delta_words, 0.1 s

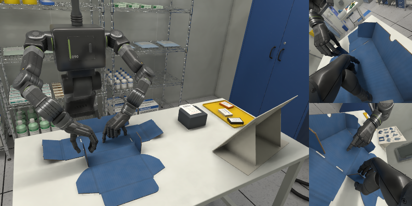R -251 601 745, 8 98 -16, 90 0 44, 30, tips 15 25 124, 21 70 125, 4 69 125, -12 70 122, -28 72 109. L -153 645 898, -2 100 -1, 80 2 60, 72, tips 15 15 121, 16 -101 125, 6 -44 74, -10 -40 66, -21 -39 60. Base. Camera 658, 3 45 89, 100 -6 0

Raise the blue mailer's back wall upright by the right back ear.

R down 8 near 1 tipaway 0 close 1t500501501i500498500m500498500r500497500l500497500 L down 17 away 3 tipaway 1 tipright 1 close 15t497493501i500509502m500501501r500500500l499501499 B500500500
